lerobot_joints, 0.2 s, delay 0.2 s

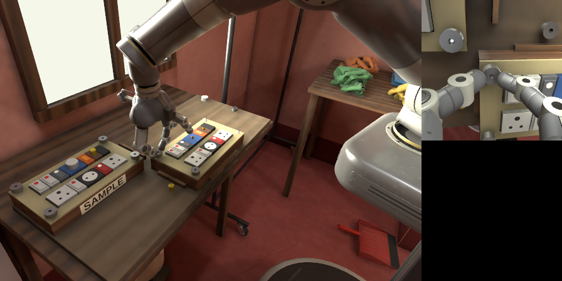R joints -68 56 -47 90 21 64 68, 559 329 96, 4 -12 -99, 27 -95 13, 13, tips 0 -20 175, 30 110 168, 0 16 177, -30 110 168. Torso joints 769. Camera 4 662 566, 59 -57 -57, -66 -75 7
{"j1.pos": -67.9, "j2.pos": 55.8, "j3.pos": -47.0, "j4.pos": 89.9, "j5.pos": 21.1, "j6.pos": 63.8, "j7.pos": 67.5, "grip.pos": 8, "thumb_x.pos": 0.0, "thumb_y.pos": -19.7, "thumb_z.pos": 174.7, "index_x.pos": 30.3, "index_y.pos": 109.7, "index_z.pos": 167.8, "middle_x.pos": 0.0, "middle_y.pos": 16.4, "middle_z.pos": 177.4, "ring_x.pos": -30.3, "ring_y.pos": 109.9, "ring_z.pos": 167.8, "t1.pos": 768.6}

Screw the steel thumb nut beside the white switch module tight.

{"j1.pos": -71.4, "j2.pos": 64.0, "j3.pos": -58.1, "j4.pos": 86.6, "j5.pos": 29.6, "j6.pos": 76.6, "j7.pos": 110.1, "grip.pos": 0, "thumb_x.pos": 0.0, "thumb_y.pos": -17.5, "thumb_z.pos": 173.8, "index_x.pos": 30.3, "index_y.pos": 109.9, "index_z.pos": 167.7, "middle_x.pos": 0.0, "middle_y.pos": 11.4, "middle_z.pos": 175.4, "ring_x.pos": -30.3, "ring_y.pos": 110.1, "ring_z.pos": 167.6, "t1.pos": 768.4}
